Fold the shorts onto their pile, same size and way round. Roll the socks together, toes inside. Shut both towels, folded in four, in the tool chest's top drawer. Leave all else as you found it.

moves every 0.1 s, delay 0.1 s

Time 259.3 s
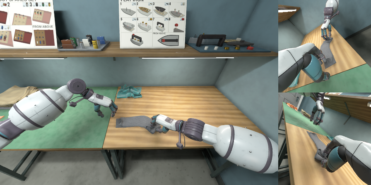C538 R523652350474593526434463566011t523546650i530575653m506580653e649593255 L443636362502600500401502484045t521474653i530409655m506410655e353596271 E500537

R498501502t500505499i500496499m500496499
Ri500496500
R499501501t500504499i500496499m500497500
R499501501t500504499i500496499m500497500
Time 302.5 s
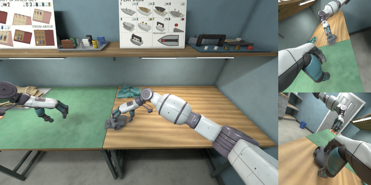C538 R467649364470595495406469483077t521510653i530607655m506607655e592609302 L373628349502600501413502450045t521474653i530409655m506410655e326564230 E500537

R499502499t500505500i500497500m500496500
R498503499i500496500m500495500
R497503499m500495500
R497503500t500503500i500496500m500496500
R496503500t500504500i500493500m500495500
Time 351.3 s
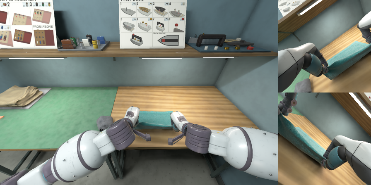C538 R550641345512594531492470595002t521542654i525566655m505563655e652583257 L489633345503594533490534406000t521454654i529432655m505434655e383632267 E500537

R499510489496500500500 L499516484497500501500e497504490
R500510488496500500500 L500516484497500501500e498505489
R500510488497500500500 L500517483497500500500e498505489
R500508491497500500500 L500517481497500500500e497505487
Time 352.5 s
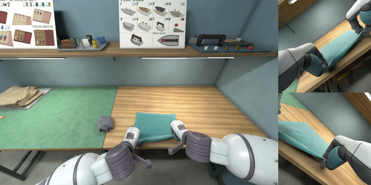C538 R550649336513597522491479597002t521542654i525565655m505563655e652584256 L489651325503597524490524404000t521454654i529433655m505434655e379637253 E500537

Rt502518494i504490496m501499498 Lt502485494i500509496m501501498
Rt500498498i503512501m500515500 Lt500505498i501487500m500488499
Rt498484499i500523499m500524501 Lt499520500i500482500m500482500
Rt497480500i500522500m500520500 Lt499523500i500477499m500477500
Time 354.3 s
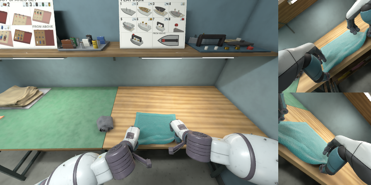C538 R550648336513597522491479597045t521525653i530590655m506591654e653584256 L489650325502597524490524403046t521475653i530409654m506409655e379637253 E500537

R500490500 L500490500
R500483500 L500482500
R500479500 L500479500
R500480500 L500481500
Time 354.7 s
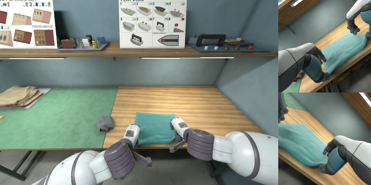C538 R550643335512597522491479597045t521525653i530590655m506591654e653583256 L489645325503597524490524404046t521475653i530409654m506409655e380637255 E500537

R500488501 L500488500
hold
R500500500
hold
hold
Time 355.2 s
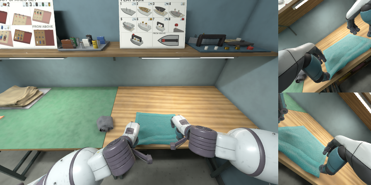C538 R550639336513597522491479597045t521525653i530590655m506591654e654581256 L489641325502597524490524403046t521475653i530409654m506409655e381636257 E500537

hold
R502497512498500501500t500504500i500496500m500496500e500493505 L502496515498500500500t500495500i500503500m500504500e504495514
R504494524496500502500i500498500m500499500e500489508 L504493530496500500500i500504500m500505500e509492525
R506492530496500503500t500511498i500493499m500497499 L505492538495501500500i500504500e512491528
R506493529496499503500t500502500i500498500m500498500 L505493537495501501500t501496499i500501500m500501500e513492526
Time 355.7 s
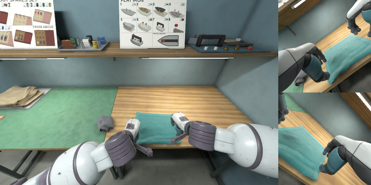C538 R551637342511598518492483598040t522528653i529588655m506589654e653578259 L490639333502598520490520403039t521472653i530412654m506413655e385634266 E500537

R506491528496499503500t500505499i500496499 L505491535496501500500t501491498i500504499m500502499e513492526
R505490527496500503500t501510498i500493498m500496499 L505490535496501500500t501500500i500499500m500501500e513491525
R505492527496500503500t500498500i500501500m500499500 L504491535496500500500t500498500i500502500m500502500e514491524
R506493529496500503500t500496501i500502501m500499500 L504492536496500500500t499504501i500499501m500500501e514490523
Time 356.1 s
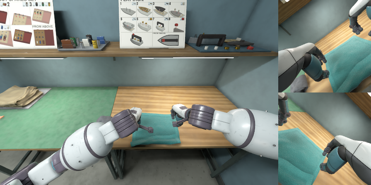C538 R553634352507599512491488599030t522535652i529583654m506586654e652576262 L492636347502599514488514402031t522466652i530415654m506414654e389631275 E500537

R506502528496500502500 L505501536496501501500t500501500e513492519
R505508527496500501500 L505508536496501501500t500502500i500501500e513494516
R505513527496500501500t500499500 L505512536496500500500t500501500e513495514
R506513528497500502500 L504513536496500500500
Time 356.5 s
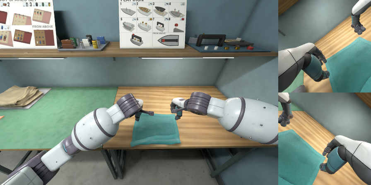C538 R555634364504600506492495600034t522531653i529585655m506586654e650575267 L494636362500600507487507401034t522469653i530414655m506414655e396627284 E500537

R505512528497500502500 L504513536497500500500
R506513527496501501500 L505513535497500500500
R505512527497501501500 L505512536496500500500
R505512525497500501500 L504511533496501500500
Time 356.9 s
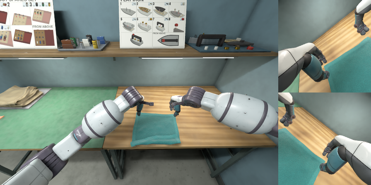C538 R557640376502600499492501600034t522531653i529585655m506586654e645578273 L496642378500600500487500401034t521469653i530415654m506414655e403625290 E500537

R503507516498500501500 L503507520
R501502505 L501503506
hold
hold
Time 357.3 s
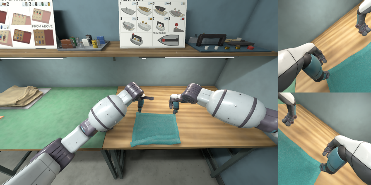C538 R558643383500600496492504600034t522531653i529585655m506586654e642579277 L497645386500600496486496401034t521469653i530415654m506414655e408623294 E500537

R500500500 L500501500
hold
R500501501
R500500501
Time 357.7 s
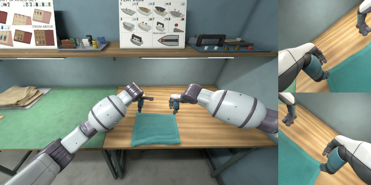C538 R558643383500600496492504600034t522531653i529585655m506586654e642579277 L497645387500600496487496401034t521469653i530415654m506414655e407623294 E500537

hold
R500500500
hold
hold
R500507500 L500506500e498499500
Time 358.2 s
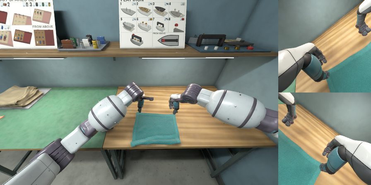C538 R558644383500600496492504600034t522531653i529585655m506586654e642579277 L497645387500600497487497401034t521469653i530415654m506414655e407623294 E500537

R499513499 L500513500
R498516498e499503500 L499516500
R499515499 L499516501
R499515499 L500515500
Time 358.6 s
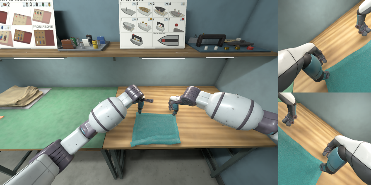C538 R558648383500600496492504600034t522531653i529585655m506586654e642581277 L497650386500600496486496401034t521469653i530415654m506414655e407624293 E500537

R498514499 L500515500
R499509499 L500509500
hold
Ri501501500
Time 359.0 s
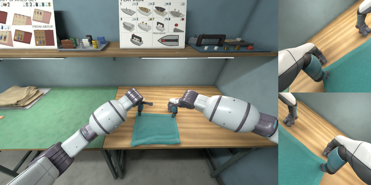C538 R558653383500600497492503600034t521530653i529584654m506585654e641583277 L497655387500600497486497401034t521469653i530415654m506414655e407626291 E500537

Lm500500499
Rt500501500i501499500m500499500 Lt500499500i500501500m500503499
R500504498t500504500i500496500m500496500 L500502499t500496500i500504500m500505499
R500504497 L500502498m500504500
R500504497t500504500i500496500m500496500 L499502497i500504500m500504500
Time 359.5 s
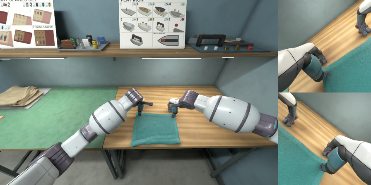C538 R558653383500600497493503600033t521531653i530585654m506584654e641583277 L497655387500600497486497401032t521468653i530416654m506417654e407626291 E500537

R500504497t500505500i500496500m500496500 L499502498t500495500i500504500m500504500
R501504496i500496500m500496500 L500502498t500497500i500504500m500504500
R501504496i500495500m500496500 L500502497i500504500m500504500
R501504497t501504500i500495500m500496500 L499502497t500497500i500504500m500504500
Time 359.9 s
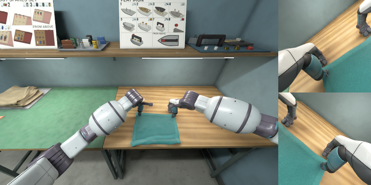C538 R558653381500600497492503600023t521536653i530581655m506579654e642583276 L497655385500600497486497401022t521464653i529421654m506422654e407626291 E500537

R501504497i500495500m500496500 L499502498i500504500m500504500
R501505496t500503500i500494500m500496500 L500502497t500498500i500504500m500504500
R500505496t500503500i500494499m500495500 L500503497t500498500i500504500m500504500
R500505496t500503500i500494499m500495500 L500503497t500498500i500504500m500504500
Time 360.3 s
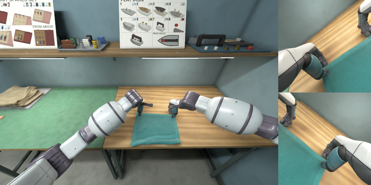C538 R558653380500600497492503600015t521540653i530576655m506574654e642583275 L497655384500600497487497401013t522459652i529426654m506426654e406627290 E500537

R501505496t500503500i500494499m500495500 L499502497t500499501i500505500m500504500
Rt500502501i500496500m500495500 Lt500499501i500505500m500505500
R500504499t500502501i500496501m500494500 Lt500499501i500505500m500505500
Rt500502500i500496500m500494499 Lt499497501i500506500m500505500
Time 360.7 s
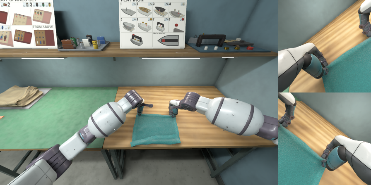C538 R558653379500600497492503600004t521545653i530570655m506570655e643582275 L497655383500600497487497401004t522456653i529431655m506431655e405627290 E500537

Rt500504500i500494500m500493499 L501503500i500506500m500505500
Rt500501500i500493499m500492499 Lt499496500i500507499m500506500
Ri500493499 Lt500494500
Rt500505499m501496498 Lt500493499
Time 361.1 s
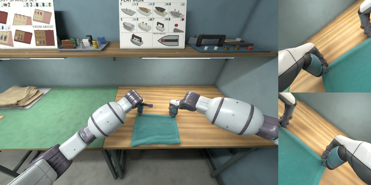C538 R558653379500600497492503600001t522545654i530567656m505566656e643582275 L497655383500600497487497401000t522454654i530435655m506436655e406627290 E500537

Rt500512497i499491497m501495497 Lt500494498i500505498
Rt501518494i499488495m501493496 Lt501487496i500508497m500504498
Rt501519494i499487495 Lt501483494i499511496m501506497
Lt502482494i499511496
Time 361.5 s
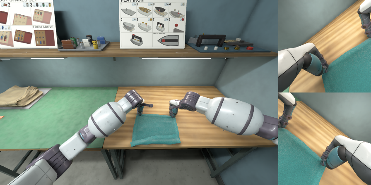C538 R558653379500600497492503600000t522546654i530565656m505563655e643583275 L497655383500600497487497401000t521452654i530439654m506439655e406627290 E500537

Lt502483494
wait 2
R501503500t501524491i499482493m501492496 L499501501t503477492i499515494m500504498
R501499500t501526490i499481492 L499496501t503476490i499516493m500505497
R501495500i498481492 L499493501
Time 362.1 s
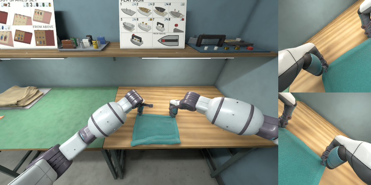C538 R558652379500600496492504600000t523546654i531565656m506562655e643582275 L497655383500600497487497401000t520451653i529439654m506443653e406627290 E500537

R500491500m501493496 L500490500t504476490
R500486498502500500500 L500486497502500500500
R500480496504500500500e507491495 L500480494504500500500i496513494e493495501
R500476494505500500500e509489493 L499477492505500500500
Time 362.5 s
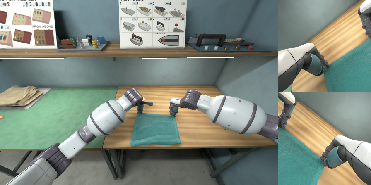C538 R558648378500600497492503600000t520553652i530563655m506558653e644581274 L497650382500600498487498401000t521450653i533442653m506443653e405626290 E500537

R500475494506501501500 L499475492505500499500
R500484495504501501500 L499483494504500499500i495511495
R501493499
L501500500t501499500i496493501m500493501
